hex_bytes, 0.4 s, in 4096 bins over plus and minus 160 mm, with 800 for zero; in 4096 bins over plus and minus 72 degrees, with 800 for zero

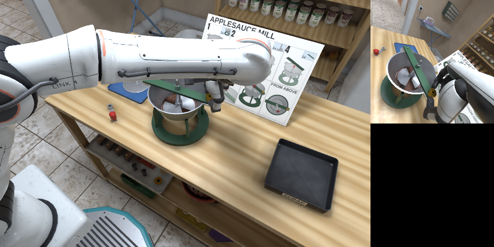R 62 549 517, -3 100 2, -16 -3 99, 16, tips 25 40 154, 25 92 156, 9 63 94, -14 59 83, -32 58 75. Base. Camera 729, -3 79 61, 100 3 0

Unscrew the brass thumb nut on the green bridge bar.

7FB7ED7FF7FE7D6BA6E3F8008008008008008007FA7FE8568027E88658067F083A800800800
